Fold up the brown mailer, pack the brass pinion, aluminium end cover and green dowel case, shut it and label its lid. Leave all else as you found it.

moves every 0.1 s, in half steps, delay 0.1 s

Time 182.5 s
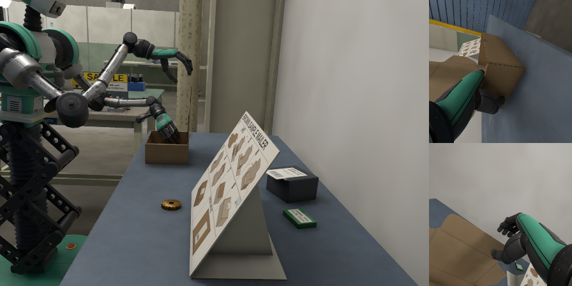C515 R475525587553585505584447508044t515517624i521576625m504577626r488577622l473579609e391551530 L461599624559580491501511599003t514457621i521439624m504439624r488439621l472437609e360566688

R537508496
hold
R504500499
hold
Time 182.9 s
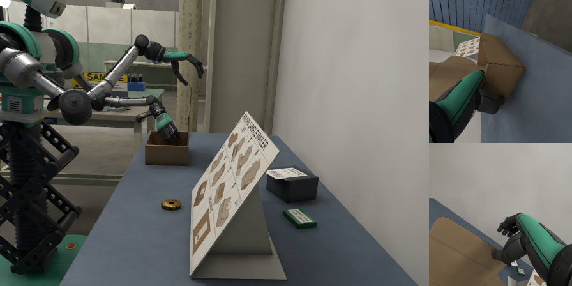C515 R481526587553585505584447509044t515517624i521576625m504577626r488577622l473579609e392550530 L461599624559581492501509600003t514457621i521439624m504439624r488439621l472437609e361566688

hold
hold
R504502501
R506502501
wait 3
R508530501t500495500i500505500m500505500r500505500l500505500
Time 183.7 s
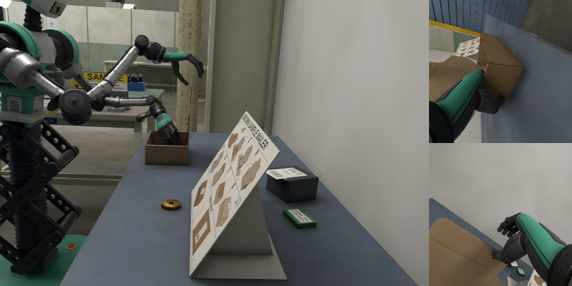C515 R482526587553585505584447509044t515517624i521576625m504577626r488577622l473579609e392550530 L461599624559581492501509600003t514457621i521439624m504439624r488439621l472437609e361566688

R510560502500498500500t500492500i500508500m500508500r500508500l500508500
R512580500
R512576500500498498500t500499500i500501500m501500500r499500500l499500500
R508566501502500488500t500496500i500504500m500503500r500503500l500503500
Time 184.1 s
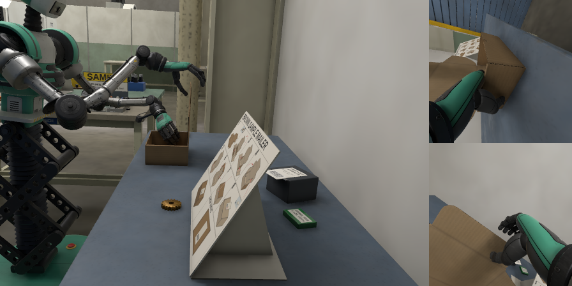C515 R483537587553585506584447509059t515510624i521584625m504584626r488585622l473587609e389554529 L461599624559581492501509600003t514457621i521439624m504439624r488439621l472437609e361566688

R502554500502500476500t500491500i500509500m500509500r500508500l500506499
R496546499504500464500t500485500i500515500m500515500r500515500l500510497
R494540499505500460500t500487500i500512500m500513500r500513500l500510496
R492536501505498458500
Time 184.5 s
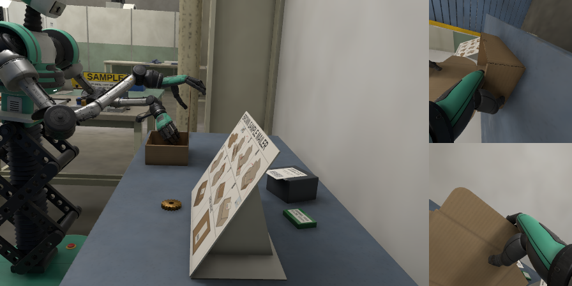C515 R483546587567574507573432508080t515499624i521595626m504594626r487595622l473594608e380562526 L461599624559581492501509600003t514457621i521439624m504439624r488439621l472437609e361566688

R494536501505498460500
R496542501505500460500l500502499e438546520
R502552502507500461500e437548536
R510564504507500461500e445540538
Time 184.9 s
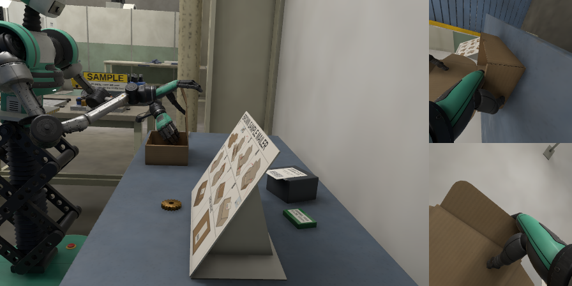C515 R481548586585552508551414507090t515494624i521599626m504599626r487600622l472603603e369570526 L460599624559580492501509600003t514457621i521439624m504439624r488439621l472437609e361566688

R514562502509500461500l501498501e470522523
R510556502507500459500l501497501e498500500
R506560501507498459500 Lt506472485i499514495m500506498r500504499
R504544501505498468500l500498501 Lt502488495i499506498m500503499r500502499
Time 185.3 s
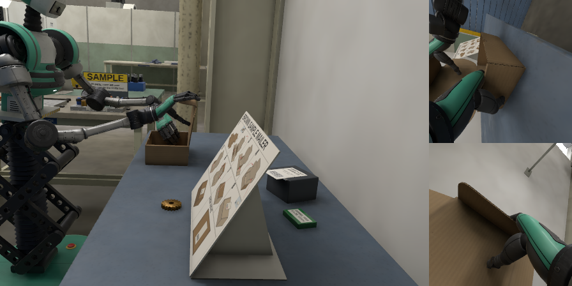C515 R482559587596528509527404504090t515494624i521599626m504599626r487600622l472600604e363575529 L461599624559581492501509600003t514457621i521439624m504439624r488439621l472437609e361566688

R506522501 Lt500501500i500499500m500499500r500499500l500499500
Rl500498501 L498524502t500501500
Rm500499499l501497502 Lt501501500i501499500m500498500r500498500l500498500
Rt502498500i499497500l501497502 Lt501501500i500498500m500498500r500498500l500497500
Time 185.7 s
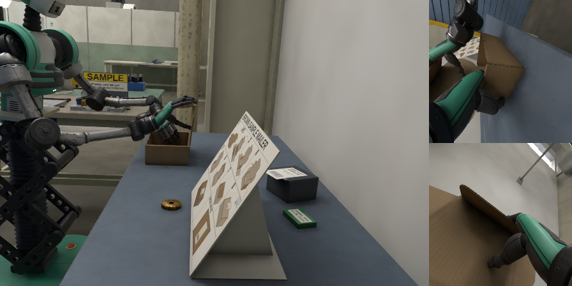C515 R481561587598519511518402503090t514496624i521601625m504601626r487601622l472598605e365573528 L460599624558581492501509600008t513460622i521437624m504437624r487437621l472436609e361566688

Lt501505500i500495500m500495500r500495500l500494500
Ri499496501m500498500l499500500 Lt501518502i500488501m500489501r500490500l500489500
R510510500501500496500r501499500l499502499 Lt501520502i500488501m500490501r500490500l500490500
Rt503497499i500496501m501497500 Lt501515502i500492501m500494501
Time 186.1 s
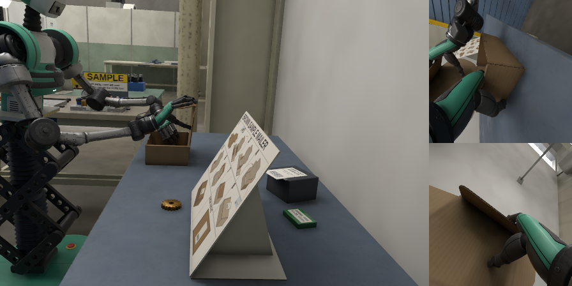C515 R482561587598519511519402503090t514496625i521601625m504601625r487601622l473596606e365573528 L460600624557582492501509600026t514470623i521429625m504429624r487430622l472428609e361566688

Ri500495501r500498500l500503499 Li500499501l501497500
Rl500503498 Li500501500
Rm500497501l499503498 L500518502t500501500i500501500m500499500r500499500l500499500
R506498501501500506500 L498502500505500507500t500507500i500494499m500493500r500493500l500494500
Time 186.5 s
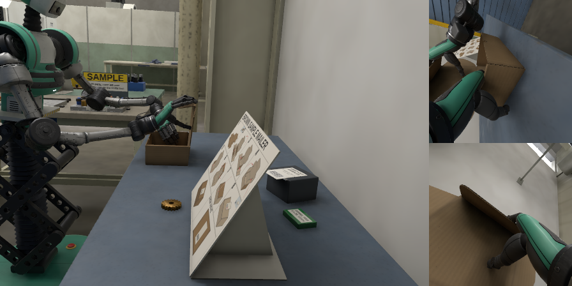C515 R482561587598518511518402503091t514494624i521600625m504600625r488600622l472599605e365573527 L460600624557582492501509600040t515481624i521425626m504426625r487425622l473423609e361566688

R500480500501502516500t503498500i500495501l499504498 L496482497507500521500t500512500i500488500m500488500r500488500l500488500
R494462501501502520500t503498500l499504498 L499460496505500529500t500517500i500484500m500484500r500484500l501488499
R486450500498500522500t500501501r500501500l501499501 L497444495505500533500t500515500i500486500m500486500r500486500l501491498
R474450498498500522500t498502501i500502500m500501500 L492442497505500533500l500493497
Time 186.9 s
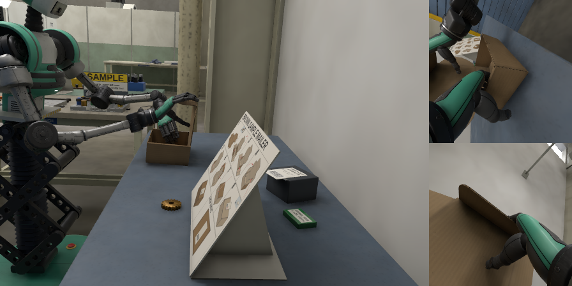C515 R481557587595529510529404503089t517492624i521596626m504597626r487599622l471604602e362576530 L459595624543590494500506600068t514494624i521412626m504412625r487411622l473411609e366563687

R464454498498500522500i500503499m500502499l501495502 L493442495504500535500
R458462497498500524500 L495446495504500535500
R456466497498500526500i500502500m500501500l500499500 L497446493506500537500
R454468496498500526500i500501500l500501500 L495448495506500537500
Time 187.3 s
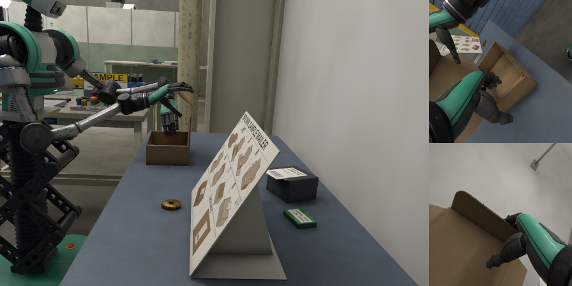C515 R473548586588546510546411505090t515494625i521599625m504599625r487600622l472599605e358576528 L457583623517598498500503600080t514501624i521406625m504406625r487405622l473408608e378554683

R454468496496500526500 L495448495504498535500
R466476470496500522500 L492460509502486525500
R486488437497498516500 L493476527498472510500
R499494411498498510500 L493488541496464501500
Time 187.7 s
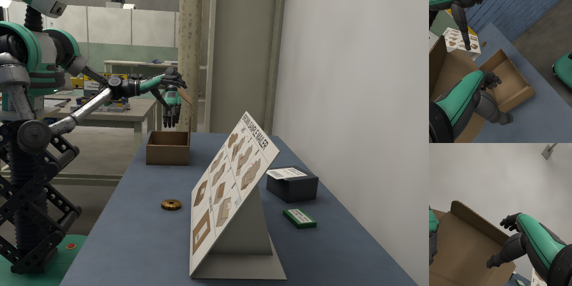C515 R466544582581558509558419507090t515494625i521599625m504599626r487600622l472600605e360574522 L455575624500600500494500600080t514501624i521406625m504406625r487405622l473408608e384549680

R502494405499498508500 L493490541496462497500
R502494405501498506500e478458413 L493490541496460497500
R504496405501496508500e478452413 L493490541496460499500
R502502415498496512500e479448421 L495490542496462499500
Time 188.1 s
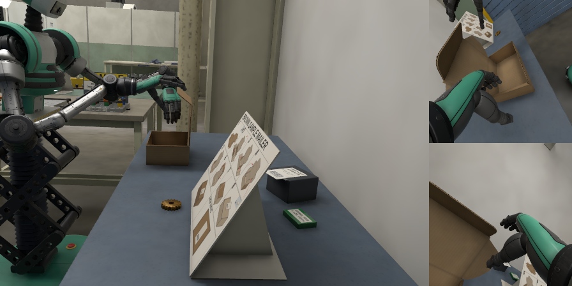C515 R466543562577563511562422509090t515494625i521599625m504599626r487600622l472599605e356565502 L453573633502600497464504593080t514501624i521406625m504406625r487405622l473408608e375553690

R499514431497496518500e485448433 L493490539496462499500
R499526447494496523500 L495490542496462497500
R497538457493494529500 L495492542496460497500
R496540461493494531500 L500492538496460497500
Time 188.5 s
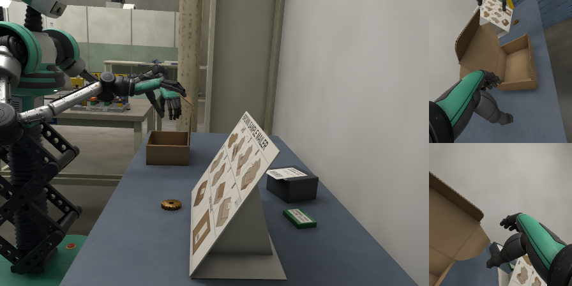C515 R466547551568572511571431513090t515494625i521599625m504599626r487600622l472599605e354557492 L452571640504600495444507583080t514501624i521406625m504406625r487405622l473408608e369554695

R496542461493494531500 L503498533496462497500
R496540461493494531500 L505500529499462496500
R496542463493492531500 L507500530499462496500
R496540463495492532500 L507500530499462496500
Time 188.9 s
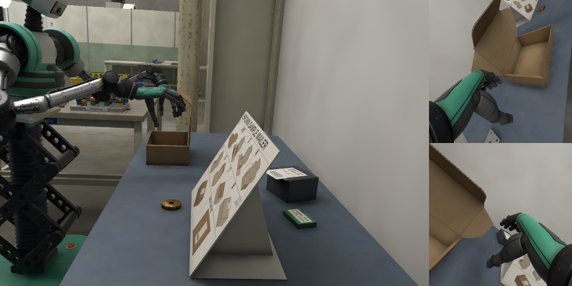C515 R465556544551586510583448520090t515494625i521599625m504599626r487600622l472599605e354547484 L453571646508600494424509564080t514501624i521406625m504406625r487405622l473408608e362556700

R496542463494494534500 L507500530498462498500
R496540463493494531500 L507500530498460498500
R496542463493494531500 L507500530499460496500
R496544463493492531500 L505500529499462496500
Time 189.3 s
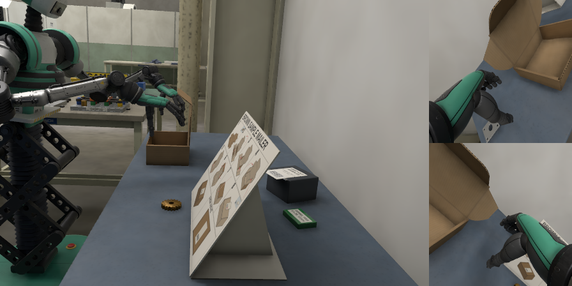C515 R463566535528596507592471527090t515494625i521599625m504599626r487600622l472599605e356539481 L455571653511599495408512538080t514501624i521406625m504406625r487405622l473408608e358557701

R498542465493492531500 L506500527499462496500
R498530477494494521500 L505500519498474498500
R500512490498498510500 L503500509500488500500
hold
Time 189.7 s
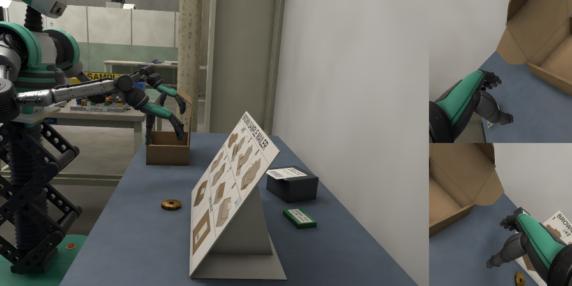C515 R462573531513599504594486532090t515494625i521599625m504599626r487600622l472599605e359539482 L456571657514599496403514520080t514501624i521406625m504406625r487405622l473408608e356558701

hold
hold
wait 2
R496498501 L498500500
L496500501
